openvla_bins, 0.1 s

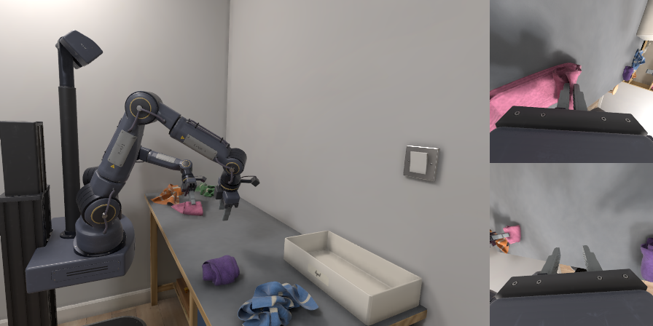R -76 175 1007, -20 80 56, 30 59 -75, 44. L -264 205 1427, 26 81 -52, 33 -58 -74, 7. Base. Camera 1231, 4 -99 -14

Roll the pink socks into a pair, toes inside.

128 128 128 128 128 128 101 127 133 131 120 124 123 0 128 128 128
